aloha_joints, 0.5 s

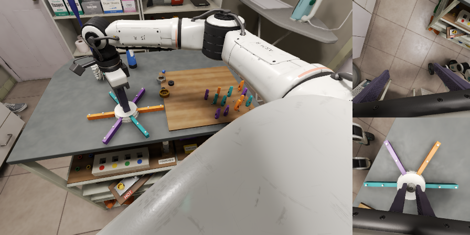R joints 86 29 -89 73 -93 89 142, 559 -183 45, 0 0 -100, 99 -15 0, 25. L joints -10 114 16 95 114 -93 11, 388 483 222, 0 0 -100, 0 -100 0, 128. Torso joints 385. Base. Head -42 50. Camera 127 -52 469, 47 -43 -77, -67 -74 0
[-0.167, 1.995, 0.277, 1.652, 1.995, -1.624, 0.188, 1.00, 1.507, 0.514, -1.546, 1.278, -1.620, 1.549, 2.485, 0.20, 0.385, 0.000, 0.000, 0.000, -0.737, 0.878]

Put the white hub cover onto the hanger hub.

[-0.166, 1.995, 0.277, 1.653, 1.995, -1.624, 0.188, 1.00, 1.491, 0.513, -1.552, 1.275, -1.629, 1.532, 2.484, 0.31, 0.385, 0.000, 0.000, 0.000, -0.735, 0.878]
